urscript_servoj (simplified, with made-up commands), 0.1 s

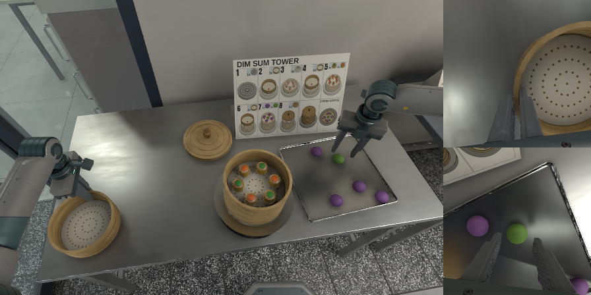R joints 106 33 -113 99 -78 75 -97, 618 -172 66, -1 0 -100, -37 -93 0, 53. L joints 80 87 -81 87 90 -89 -81, 464 701 45, 0 0 -100, -99 -16 0, 8. Torso joints 581. Base. Camera 122 256 802, 57 1 -82, 0 -100 -1
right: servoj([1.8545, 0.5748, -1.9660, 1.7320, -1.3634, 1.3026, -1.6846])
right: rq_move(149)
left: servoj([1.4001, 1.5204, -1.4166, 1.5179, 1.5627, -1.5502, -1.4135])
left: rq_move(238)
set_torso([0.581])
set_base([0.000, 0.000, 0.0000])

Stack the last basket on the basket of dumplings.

right: servoj([1.8552, 0.5751, -1.9661, 1.7333, -1.3641, 1.3026, -1.6841])
left: servoj([1.4283, 1.5197, -1.3885, 1.5287, 1.5609, -1.6058, -1.4024])
left: rq_move(255)
set_base([0.000, 0.000, 0.0001])
